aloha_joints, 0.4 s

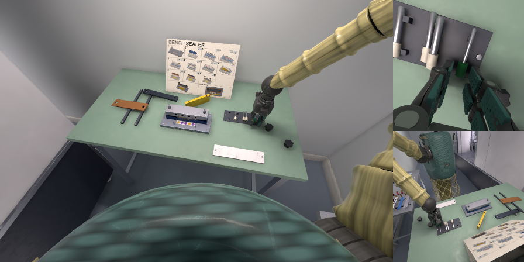R joints 131 31 8 113 -60 -30 51, 653 -352 33, 0 1 -100, -24 -97 -1, 28. Torso joints 715. Base. Head -3 54. Camera 123 -4 694, 59 -3 -81, -5 -100 0
[2.290, 0.540, 0.135, 1.973, -1.044, -0.525, 0.893, 0.25, 0.715, 0.000, 0.000, 0.000, -0.055, 0.940]

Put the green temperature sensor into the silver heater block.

[2.290, 0.541, 0.135, 1.973, -1.044, -0.525, 0.892, 0.10, 0.715, 0.000, 0.000, 0.000, -0.055, 0.940]
